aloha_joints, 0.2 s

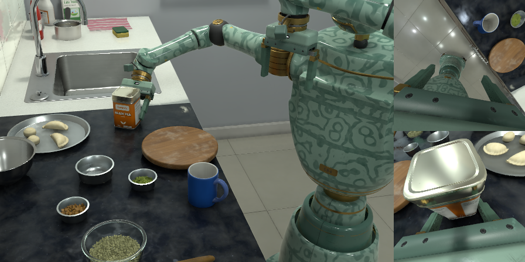R joints 97 107 -101 87 155 -54 -57, 417 -610 29, 69 31 -65, 42 -91 0, 73. L joints 146 1 -95 73 -89 124 -150, 410 -46 322, 0 0 -100, 0 -100 0, 110. Torso joints 258. Camera 1326 455 736, -67 -56 -48, -65 76 2
[2.556, 0.017, -1.653, 1.266, -1.548, 2.166, -2.613, 1.00, 1.689, 1.875, -1.767, 1.517, 2.700, -0.948, -0.990, 0.67, 0.258]

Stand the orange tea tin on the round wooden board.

[2.555, 0.017, -1.653, 1.267, -1.548, 2.165, -2.612, 1.00, 1.674, 1.889, -1.701, 1.532, 2.679, -0.987, -0.927, 0.58, 0.258]
